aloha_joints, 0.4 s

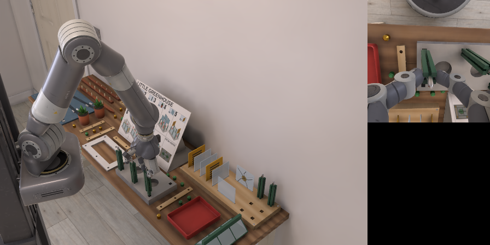R joints 32 24 39 139 -33 30 -92, 400 46 988, -3 7 -100, -38 92 8, 12, tips 0 -18 175, 30 99 175, 0 17 177, -30 103 173. Torso joints 876. Camera 222 -1130 2026, 23 79 -57, 96 -29 -2
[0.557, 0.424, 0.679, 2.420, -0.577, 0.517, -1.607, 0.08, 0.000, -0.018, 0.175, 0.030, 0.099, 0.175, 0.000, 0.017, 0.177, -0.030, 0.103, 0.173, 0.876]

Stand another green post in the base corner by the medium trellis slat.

[0.573, 0.441, 0.684, 2.410, -0.575, 0.521, -1.631, 0.00, 0.000, 0.015, 0.156, 0.030, 0.098, 0.175, 0.000, -0.034, 0.143, -0.030, 0.108, 0.170, 0.876]
